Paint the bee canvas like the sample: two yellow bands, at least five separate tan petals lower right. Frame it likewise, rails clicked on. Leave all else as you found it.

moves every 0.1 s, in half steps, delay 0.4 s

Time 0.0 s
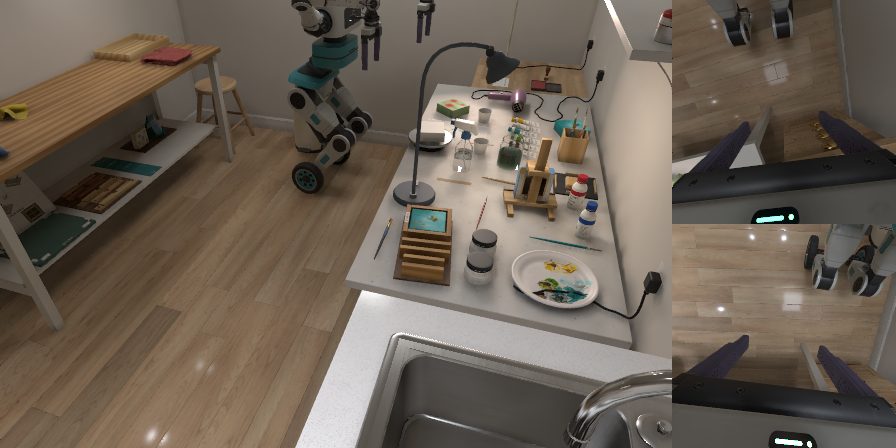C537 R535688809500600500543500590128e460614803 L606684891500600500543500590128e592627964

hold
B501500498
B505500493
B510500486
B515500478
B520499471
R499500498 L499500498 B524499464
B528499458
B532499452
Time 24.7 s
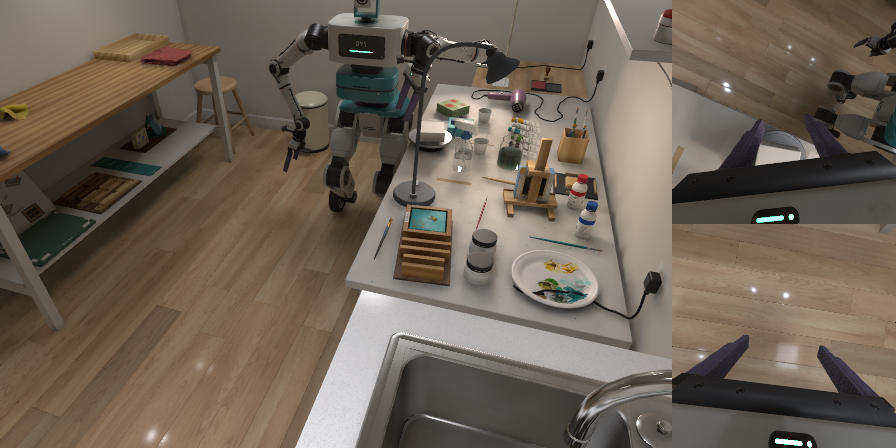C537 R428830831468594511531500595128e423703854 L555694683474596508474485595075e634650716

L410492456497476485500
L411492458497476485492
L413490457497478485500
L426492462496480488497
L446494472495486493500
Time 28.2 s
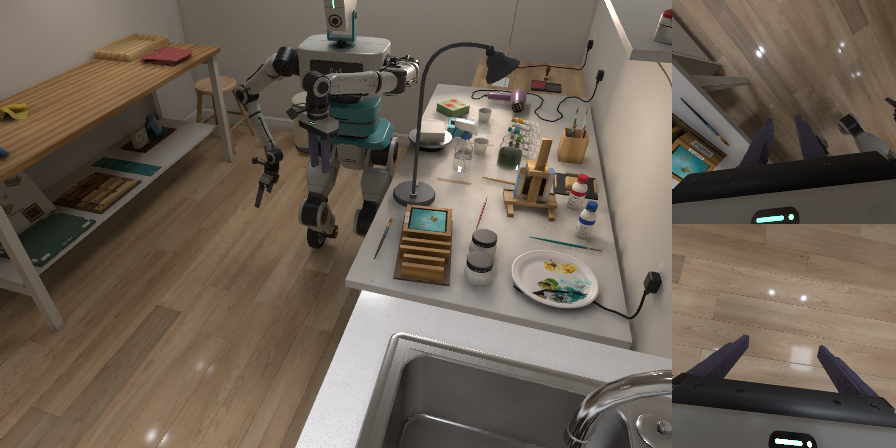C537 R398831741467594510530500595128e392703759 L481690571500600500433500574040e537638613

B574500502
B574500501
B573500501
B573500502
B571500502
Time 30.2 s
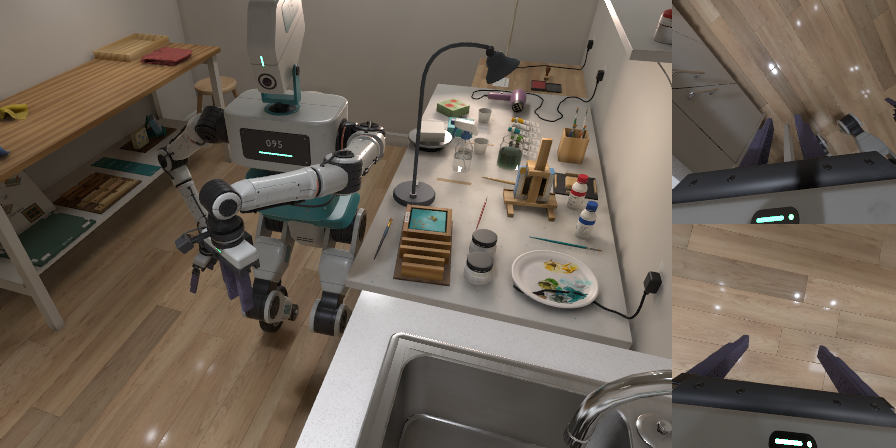C537 R356831603467594509527500596128e351703625 L443690436500600501431499572040e499638483

B519500500
B515500500
B510500500
B506500500
hold
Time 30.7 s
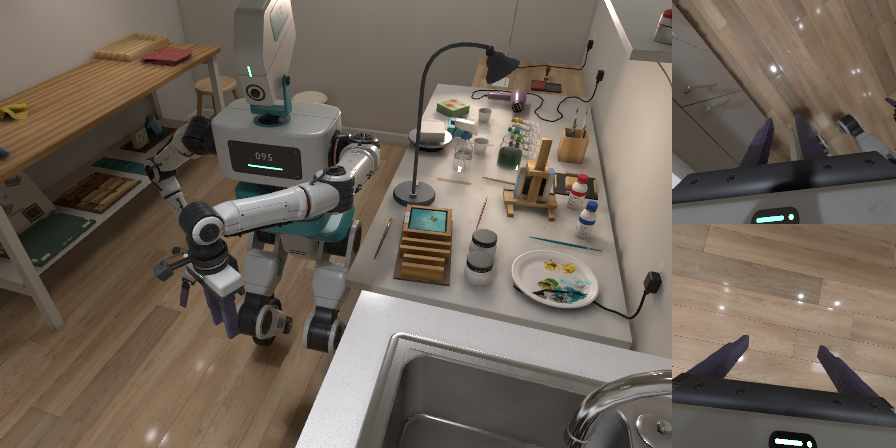C537 R351830586467594509527500596128e346703608 L439690419500600501430499572040e495638466

hold
hold
L509498516502494503500
L518494536504486509497
L533488560509476516500
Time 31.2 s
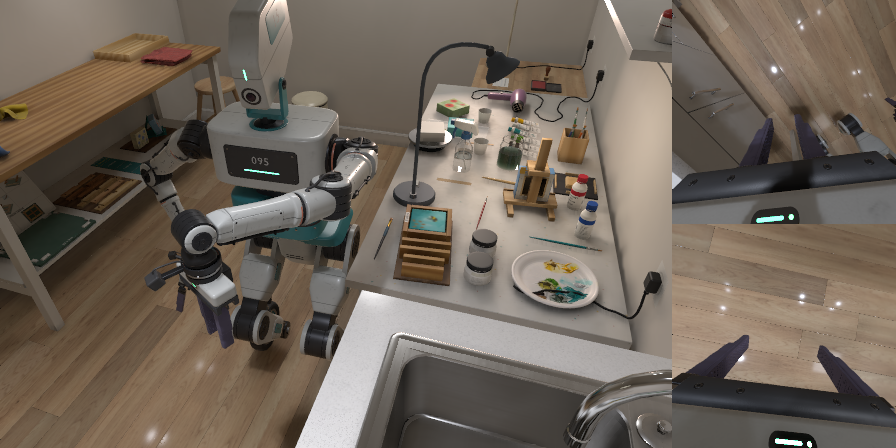C537 R350831581467594509527500596128e344703603 L437690414500600501430499572040e493638462

L544484582512470521500
L549482593516466523500
L551482596521466522495
L551482596522466521500
L550482594522466521497
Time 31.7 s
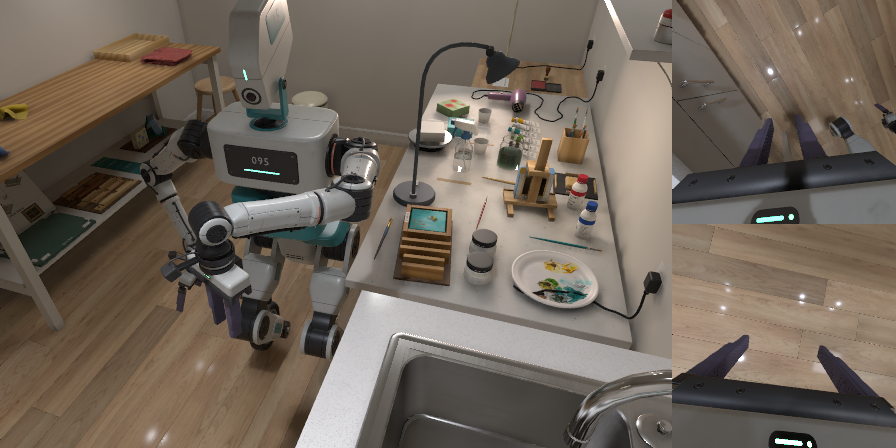C537 R350831581467594509527500596128e344703604 L441689422493600503424493564040e507639460

L550482594524466520500
L550482594526466519500
L553482592527468517500e599518562
L557486587528468515500e593516571
L570500568525468504500e583514576
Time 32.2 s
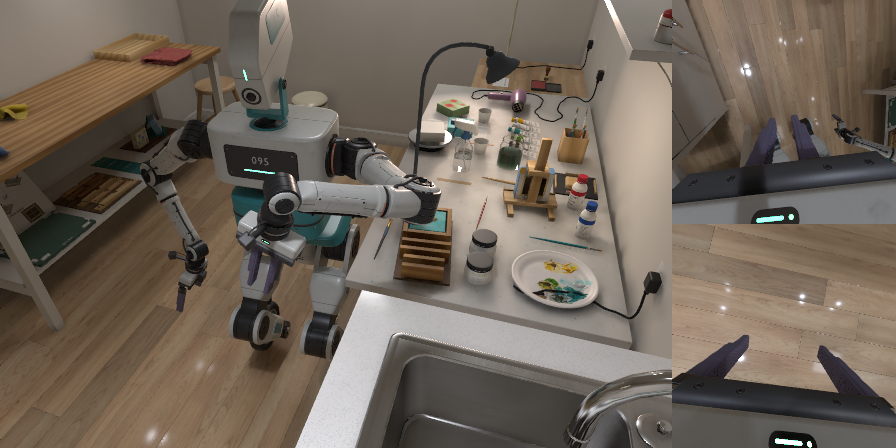C537 R350831581467594509527500596128e344703604 L456684450468594512411466531029e548645467

L585514547521468495497e573516578
L595526533519466489500
L601532524517466483500
L604534522516466481500
L604534522514464482500
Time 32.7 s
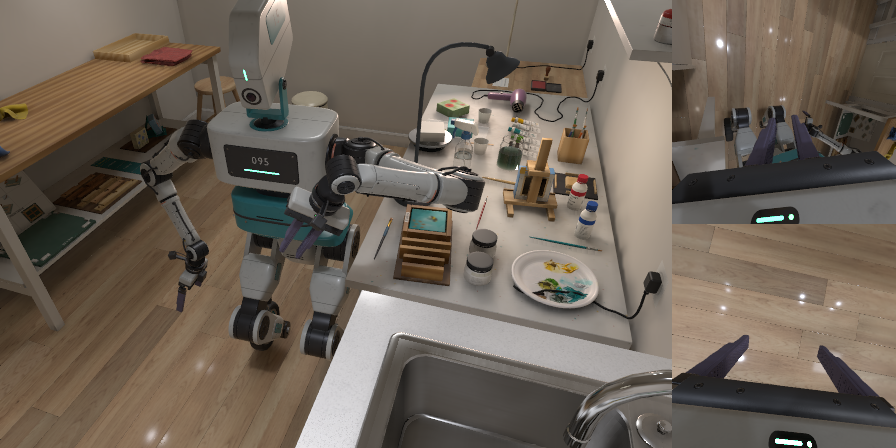C537 R350831581467594509527500596128e344703604 L471681470453586519412453497029e568649482

L604536522513464484500
L604536522512464482500
L603534520512464482500
L597532519510466483500e512516585
L576526514508474487500e505514563
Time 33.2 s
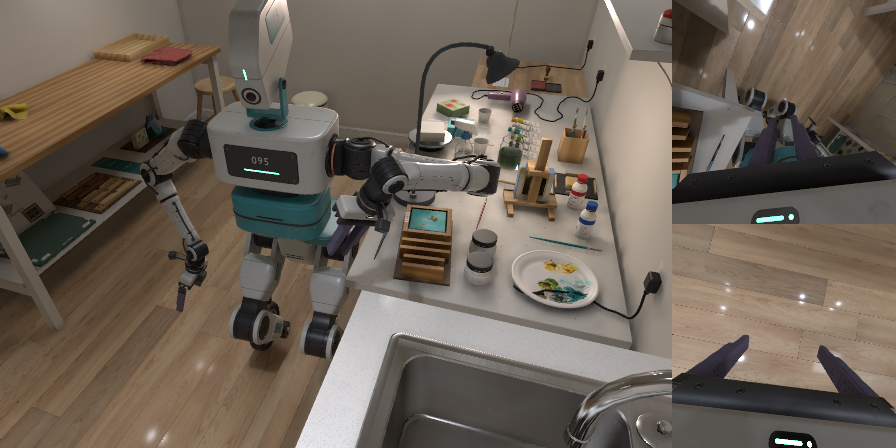C537 R350831581467594509527500596128e344703604 L498689478458589517414467461026e584655507

L550516511506484491500
L523506505504492495500
L508502501500498497500
hold
hold
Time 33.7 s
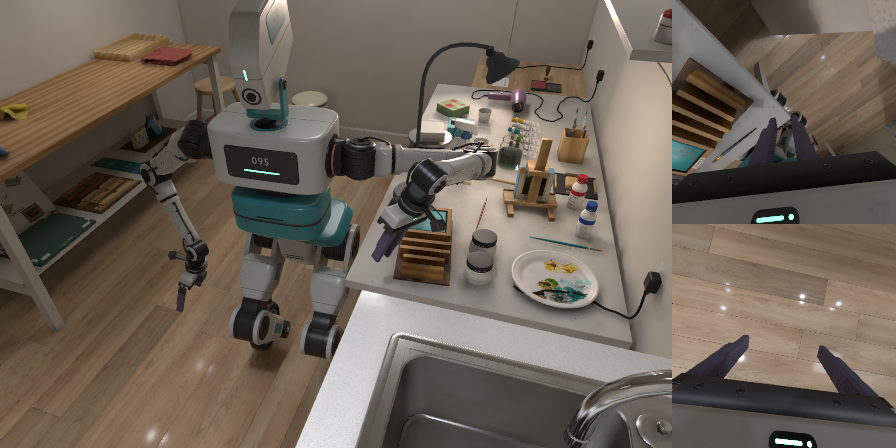C537 R350831581467594509527500596128e344704604 L524698483466593513428483433026e589659531

hold
hold
L519502496494502499500
L543502491489504498500
L573502485480508497500
L596504480474510494500
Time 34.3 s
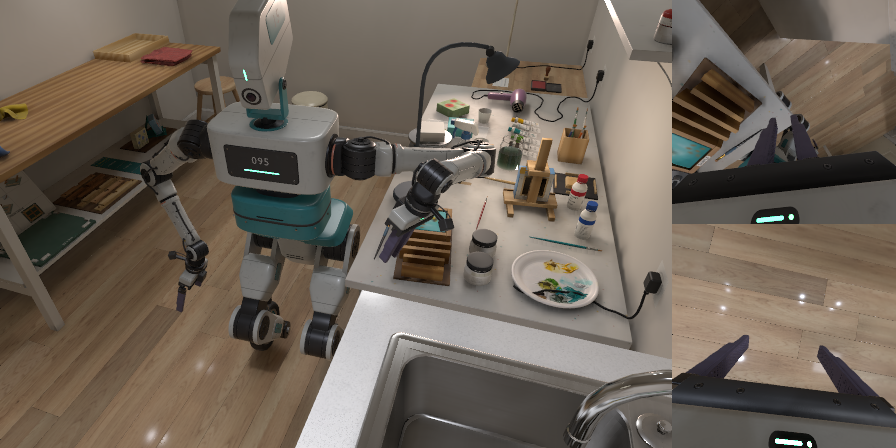C537 R350831581467594509527500596128e344703604 L527699484468594513430486430026e589659534

L608506479470510492500e489498577
L613504479470512489500e486486574
L613504479470514489500e485498562
L613504479470512489500e485512545
L613504479471512486500e487522536
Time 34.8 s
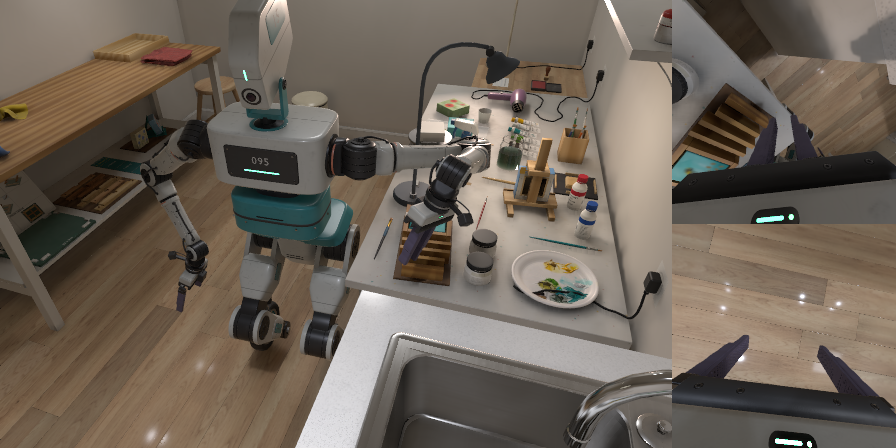C537 R350831581467594509527500596128e344704604 L545700480471596499425477438026e588661549

L613502479472512485500e490522524
L612504484475510486500e491520521
L610504493480508485500e494514512
L606508515492500486500e495504511
L600512537507494485500e497494510
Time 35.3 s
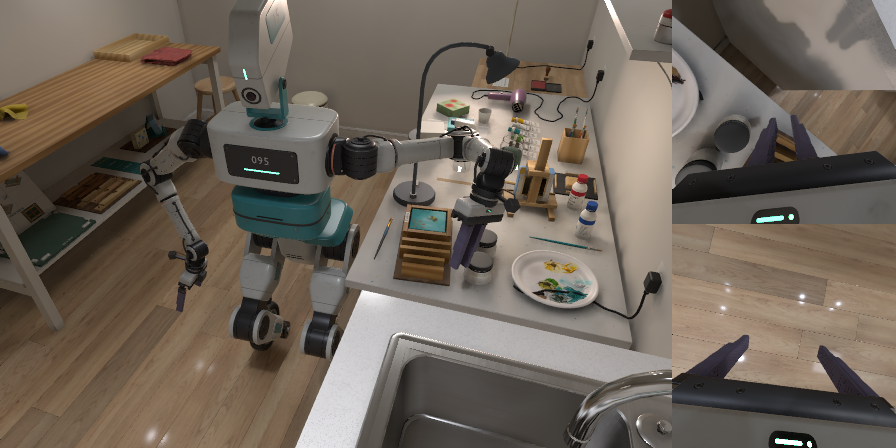C537 R350830581467594509527500596128e344703604 L573701475478595478417470453026e585662560

L599514552514490485500
L598514558518486484500
L599514562518484484500
L597514564518486484500e502478499
L597514564518486484500e503486493
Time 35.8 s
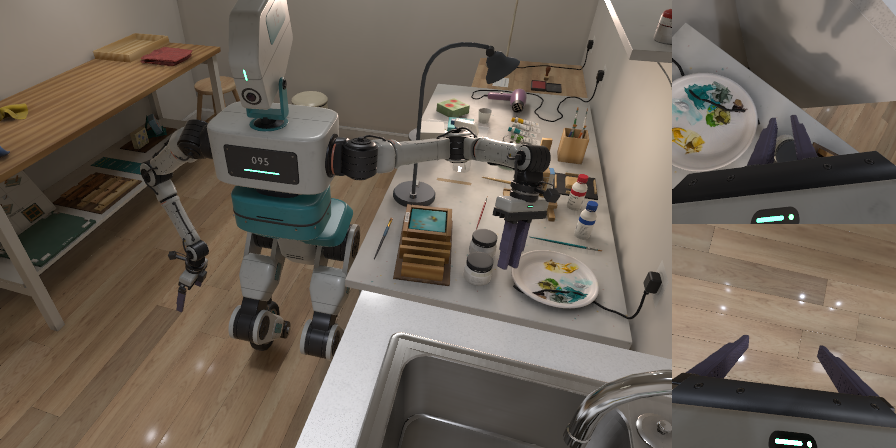C537 R350831581467594509527500596128e344703604 L606703478490595469412477458026e583664564

L597512561517486483500
L597514561517486483500
L596514562517484483500
L590508561512474486500
L579502559504462492500e506498481
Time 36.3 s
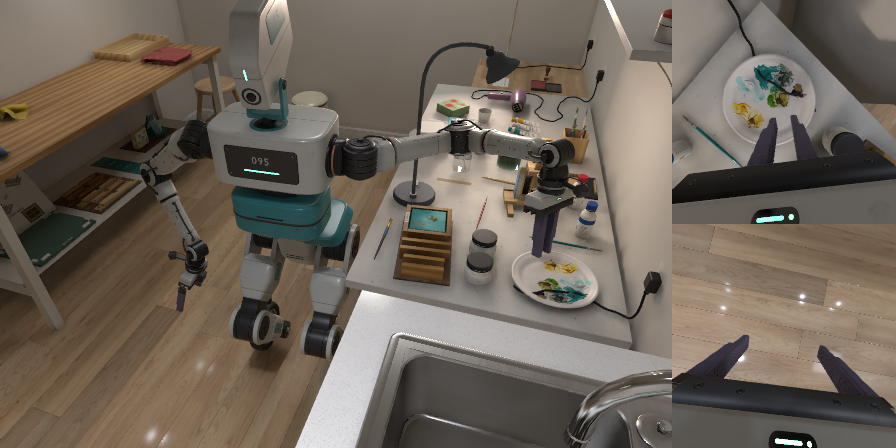C537 R350830581467594509527500596128e344703604 L630706494505599484416495446026e584659564

L565496560493446500500
L551492554485436506500
L536492543486446508500
L521496527491464504500
L511498512496480501500
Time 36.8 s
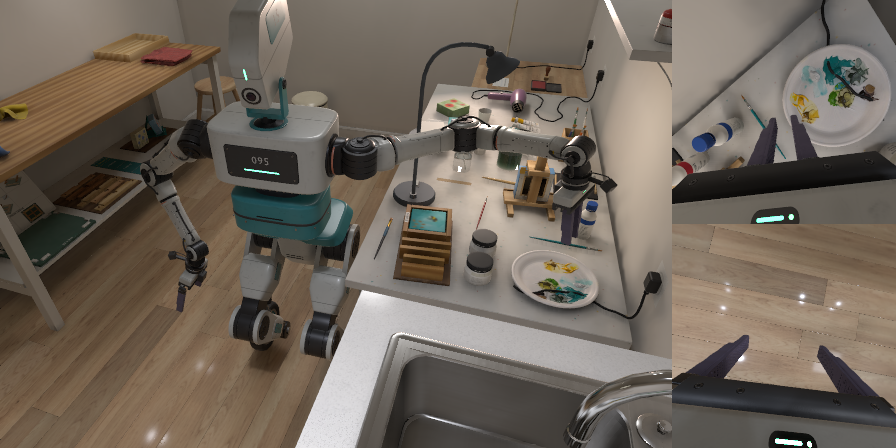C537 R350831581467594509527500596128e344703604 L655709512518598498431511429026e585655559

hold
hold
hold
hold
hold
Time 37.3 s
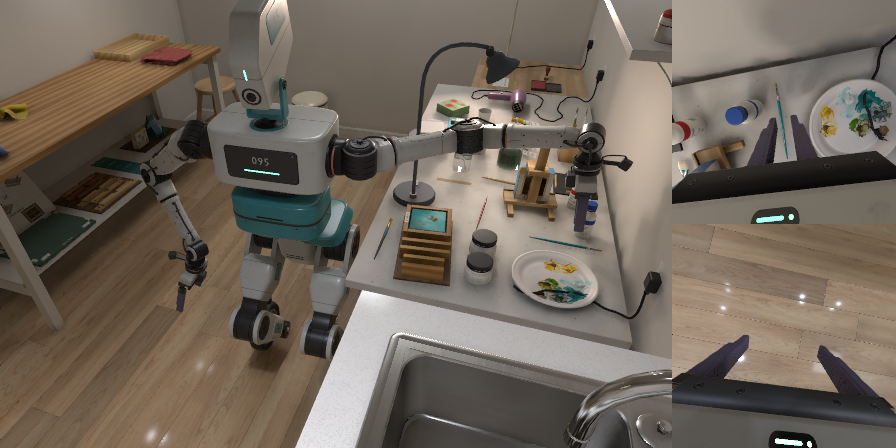C537 R350831581467594509527500596128e344703604 L664707522514599495465500406026e587654555

hold
L504512502
L506528505
L507546507500502500500
L509560509
L506562508
